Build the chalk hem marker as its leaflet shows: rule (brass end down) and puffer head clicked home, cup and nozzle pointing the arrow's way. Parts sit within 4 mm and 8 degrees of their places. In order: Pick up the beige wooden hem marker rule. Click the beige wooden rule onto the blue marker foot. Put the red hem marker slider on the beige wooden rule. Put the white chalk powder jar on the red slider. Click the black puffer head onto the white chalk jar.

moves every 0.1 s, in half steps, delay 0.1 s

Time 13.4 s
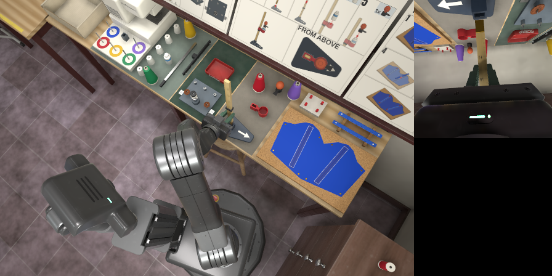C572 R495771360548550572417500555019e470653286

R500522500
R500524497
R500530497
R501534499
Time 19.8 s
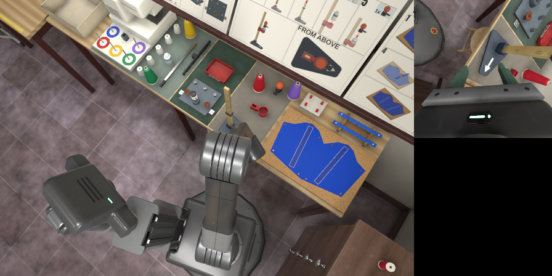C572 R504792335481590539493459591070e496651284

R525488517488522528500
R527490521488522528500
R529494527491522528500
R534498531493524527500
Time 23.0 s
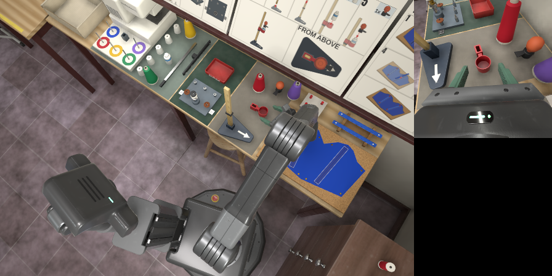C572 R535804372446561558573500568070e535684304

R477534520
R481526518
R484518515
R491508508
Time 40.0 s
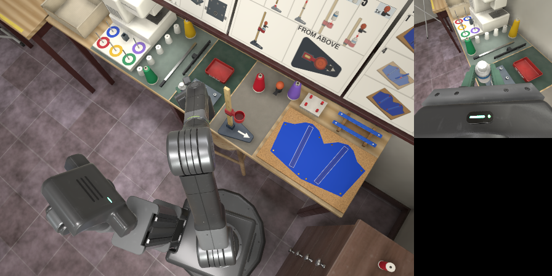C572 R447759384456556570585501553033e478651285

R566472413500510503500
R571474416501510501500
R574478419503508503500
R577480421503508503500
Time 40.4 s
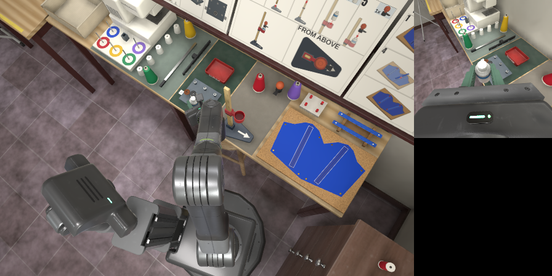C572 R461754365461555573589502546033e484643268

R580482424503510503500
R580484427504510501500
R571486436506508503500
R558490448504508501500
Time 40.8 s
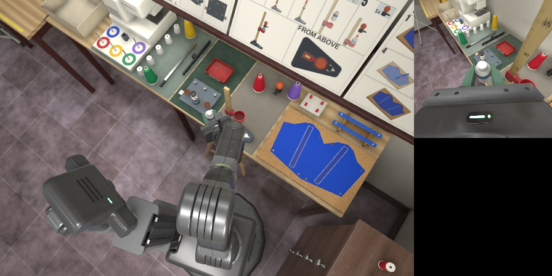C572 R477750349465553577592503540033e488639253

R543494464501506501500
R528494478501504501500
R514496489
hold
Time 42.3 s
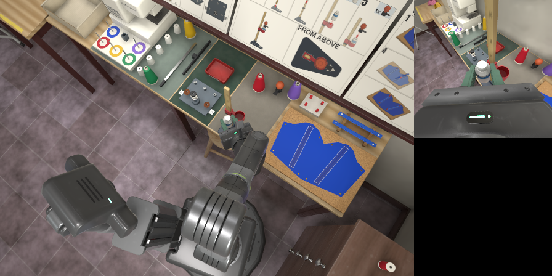C572 R493748345467550580593504536033e491639251

R534500529
R531504526
R525508520
R521512516
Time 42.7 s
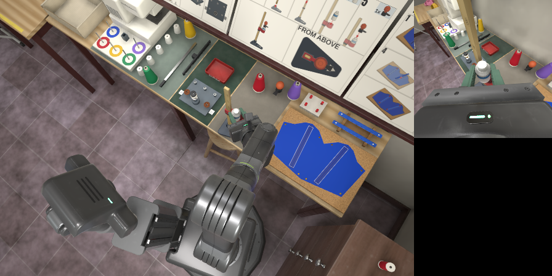C572 R501749352468550580593503535033e495641257

R510516507
R503520503
R499522499
R499524499
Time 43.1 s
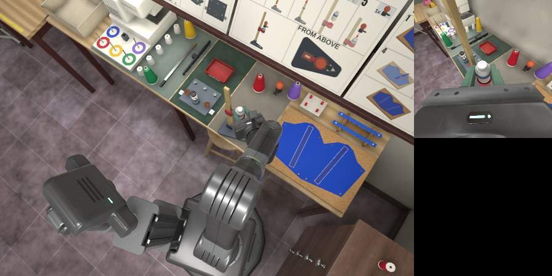C572 R503753354468550580594503535033e499643263

R499524499
R499522499500498500511
hold
R500504497
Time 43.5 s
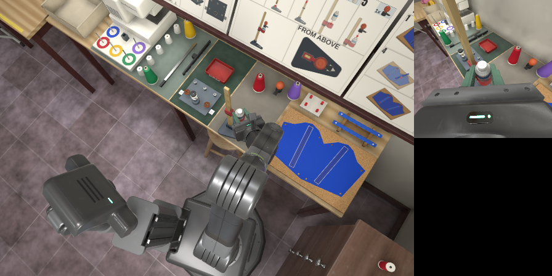C572 R503758355468550580593503536033e502645267

hold
hold
R499500499
hold
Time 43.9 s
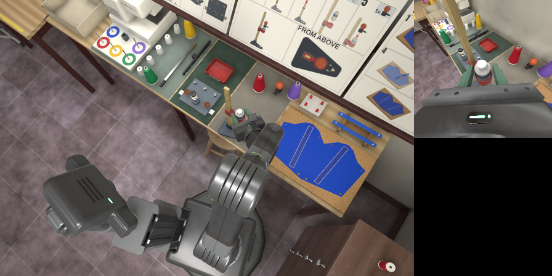C572 R503759355468550580593503536044e502645268

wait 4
R500500497
hold
hold
hold
R503496486
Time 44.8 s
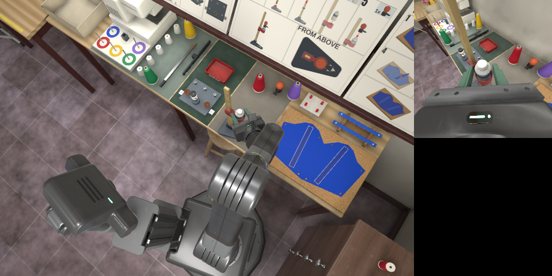C572 R503759355468550580593503536044e502645268

R510492470
R517488455
R526488449500502500500
R541494459499508499500
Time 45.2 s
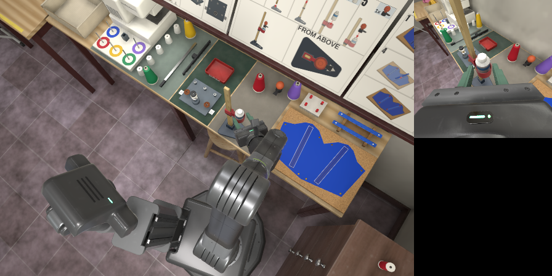C572 R506757348468550580593503536044e502644264

R560502481496512499500
R572512513492518500500
R577522542490526498506
R569532564489528497500
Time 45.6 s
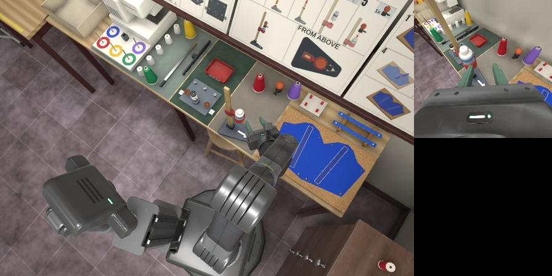C572 R519758347477554581597504525044e504644261

R557536578487528498500
R549540584489530500500
R542544582489530500500
R536550580489530500500
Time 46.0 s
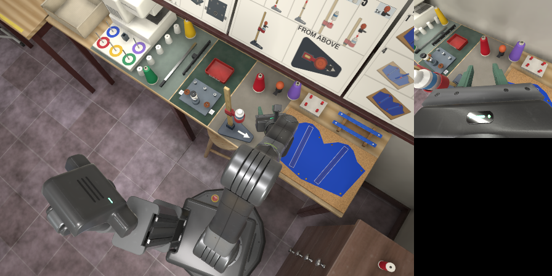C572 R531767364494561579600505504044e509649274

R535552578490532498500
R530554574493534499500
R528556571494534497500
R528556568497534494500
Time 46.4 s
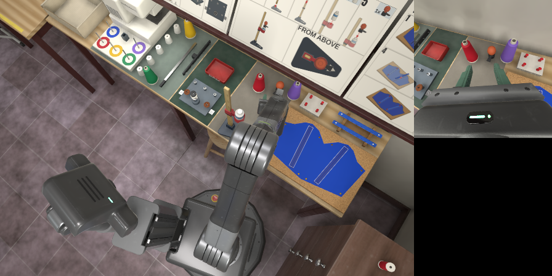C572 R539779380512566574598504480050e510658290

R528552562501534493500
R525544554504528493500e482554565
R522536545507522493500
R514524534509516494500
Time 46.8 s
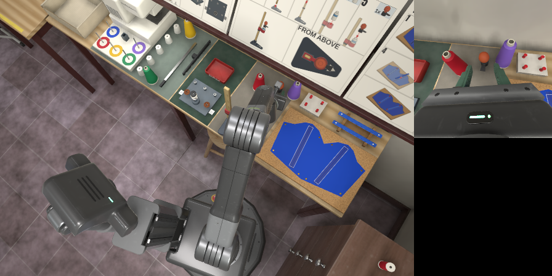C572 R545790393530565570592500460050e508669305

R510516521506512497500
R504508510
R501502501501502499500
hold
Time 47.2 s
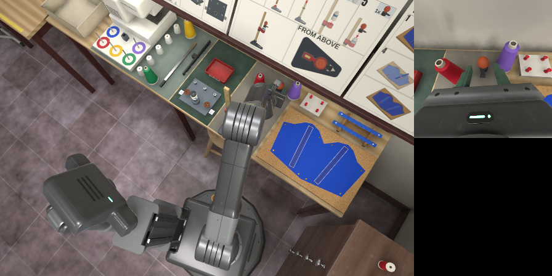C572 R547793397537562569588500453050e506675311

hold
R500500497
hold
hold
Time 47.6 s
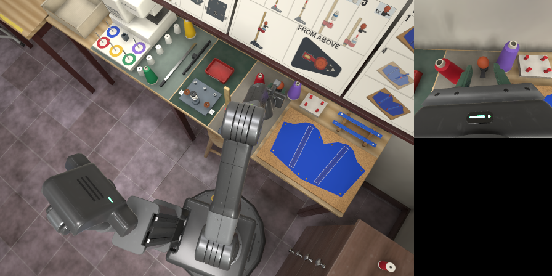C572 R547793397537562570588500453050e506675312

hold
R504510504
R510520513500498500500
R511530520
R513532524
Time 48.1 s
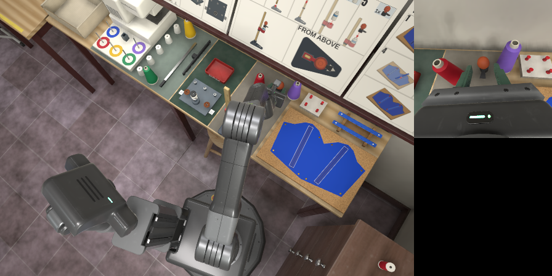C572 R548795399536562570589500454050e506677313

R515534527501498501500
R517530528
R513524521500498500500
R508516514
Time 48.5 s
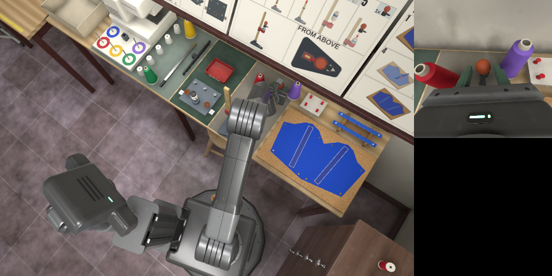C572 R551803405535562570589500455050e509685319

R506506506
hold
hold
R500500497501500499474
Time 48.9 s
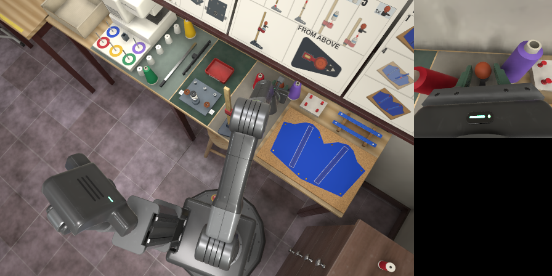C572 R552805407535562570589500455050e511688320

hold
R499500499500500500500
hold
hold
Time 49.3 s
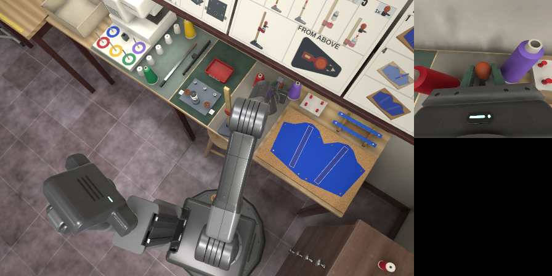C572 R552805407535562570589500455036e510688320

hold
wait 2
R501492496
R500486497
R500482497
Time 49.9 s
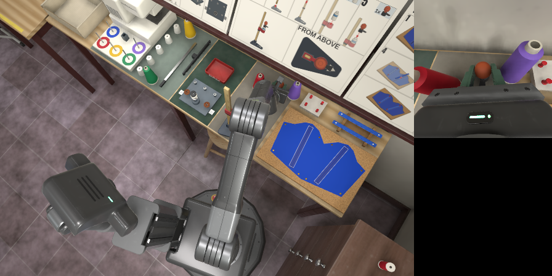C572 R552804407535562570589500455036e510688320

R499480496
R490474487499494501500
R480468477497486503500e514466472
R466466463497476506500e522454459
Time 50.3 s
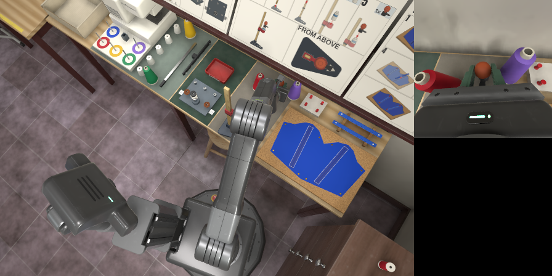C572 R550799406533562571591500458036e512682315

R459464450499468507500
R455462440500464506500
R455464435501464504500
R461462432501464501500
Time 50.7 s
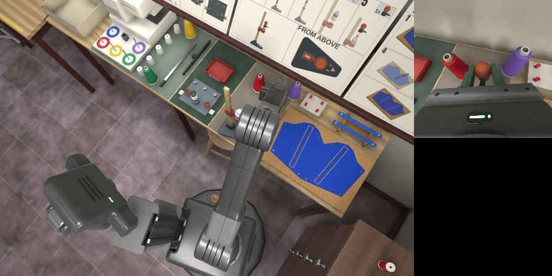C572 R543792398517564575597502476036e515674307

R464460432501464501500
R467456435503464500500
R468454436506464500500
R471452439506464500500
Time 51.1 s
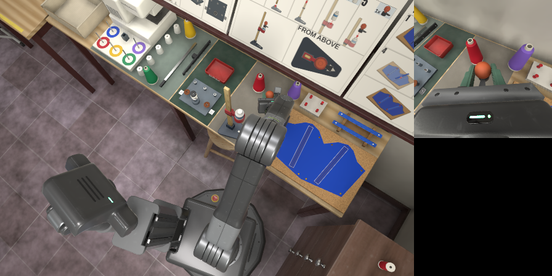C572 R535783384497563578600503502036e516664296

R472452440504464499500
R471450442503462500500
R472450443503462500500
R474450442503464500500
